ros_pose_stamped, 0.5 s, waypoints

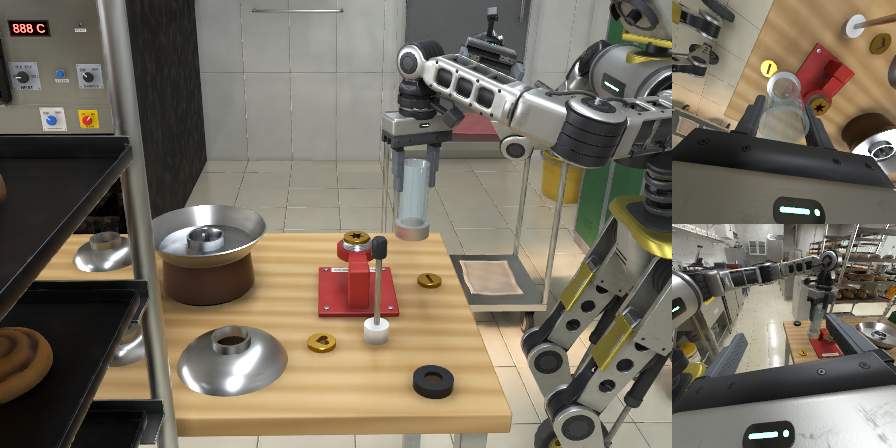R 329 -100 348, 10 99 -7, 96 -7 26, 110. L 513 223 209, 0 0 -100, 92 38 0, 51. Camera 624 1298 607, 2 -91 -41, -100 -3 0
right_pose: {position: {x: 0.3288, y: -0.1004, z: 0.3484}, orientation: {x: -0.472, y: -0.558, z: -0.560, w: 0.389}}
right_gripper: {position: 0.1100}
left_pose: {position: {x: 0.5129, y: 0.2230, z: 0.2093}, orientation: {x: -0.555, y: -0.832, z: 0.000, w: 0.002}}
left_gripper: {position: 0.0510}

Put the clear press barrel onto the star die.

right_pose: {position: {x: 0.3290, y: -0.1006, z: 0.3490}, orientation: {x: -0.472, y: -0.558, z: -0.560, w: 0.389}}
left_pose: {position: {x: 0.5783, y: 0.1686, z: 0.2273}, orientation: {x: -0.381, y: -0.924, z: 0.000, w: 0.001}}
left_gripper: {position: 0.0387}
